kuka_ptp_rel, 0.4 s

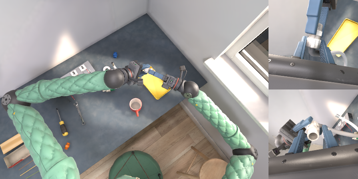R joints 53 29 -54 116 -89 26 41, 691 146 349, 14 99 3, 43 -3 -90, 44. L joints 73 64 -63 133 -118 54 -39, 696 177 350, 65 -52 -55, -59 11 -80, 32. Torso joints 649. Base. Camera 349 121 1125, 28 10 -96, 32 -95 0

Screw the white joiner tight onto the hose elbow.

R: PTP_REL {A1 -0.74, A2 -0.51, A3 1.07, A4 0.07, A5 -0.86, A6 1.15, A7 -46.92}
L: PTP_REL {A1 2.04, A2 -1.30, A3 -0.14, A4 -1.95, A5 7.26, A6 4.66, A7 -1.03}
L: GRIP(0.0)
